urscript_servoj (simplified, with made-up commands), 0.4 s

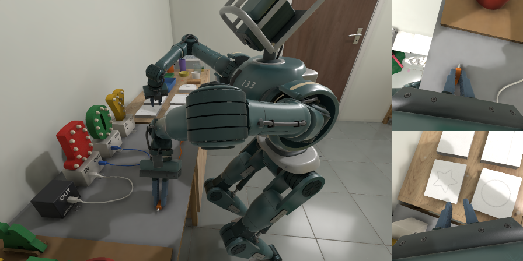R joints 127 57 -130 117 -98 95 -45, 417 -365 87, 8 -49 -87, -99 -16 -1, 27. L joints 115 26 -127 112 86 -85 150, 434 203 19, 17 47 -87, 94 -34 -1, 12. Torso joints 266. Base. Camera 390 592 481, -16 -84 -52, -98 21 -4
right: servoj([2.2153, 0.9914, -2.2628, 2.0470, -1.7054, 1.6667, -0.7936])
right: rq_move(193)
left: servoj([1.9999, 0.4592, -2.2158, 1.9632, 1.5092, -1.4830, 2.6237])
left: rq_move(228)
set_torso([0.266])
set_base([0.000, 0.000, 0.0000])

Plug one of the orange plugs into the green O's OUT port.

left: servoj([2.0393, 0.4056, -2.1415, 1.9688, 1.4920, -1.4731, 2.4374])
left: rq_move(255)
